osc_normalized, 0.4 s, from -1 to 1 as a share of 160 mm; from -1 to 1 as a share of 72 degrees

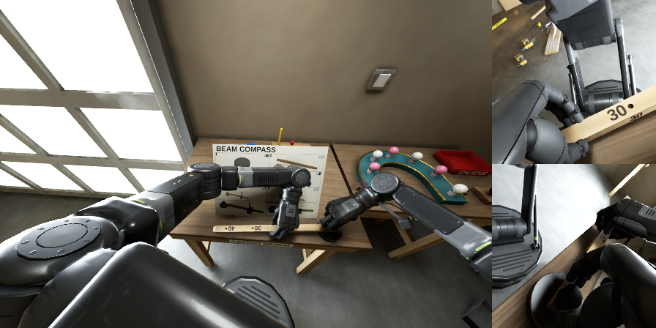R 425 -158 58, 0 0 -100, -62 79 0, 39, tips 15 20 124, 24 74 125, 6 74 125, -10 40 66, -21 39 60. L 330 41 38, -13 25 -96, 91 42 -1, 18, tips 15 -30 124, 23 -63 125, 5 -63 125, -10 -43 56, -22 -42 51. Base. Head 25 47. Camera 66 32 657, 62 29 -73, 42 -91 0

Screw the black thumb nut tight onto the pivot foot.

[0.003, 0.002, 0.006, -0.004, -0.003, 0.598, 0.20, 0.000, 0.000, 0.000, 0.000, 0.000, 0.000, 0.000, 0.000, 0.000, 0.000, 0.000, 0.000, 0.000, 0.000, 0.000, 0.001, 0.002, -0.001, 0.000, 0.000, 0.000, 0.92, 0.000, 0.000, 0.000, 0.000, 0.000, 0.000, 0.000, 0.000, 0.000, 0.000, 0.000, 0.000, 0.000, 0.000, 0.000, 0.000, 0.000, 0.000, 0.000, 0.000]
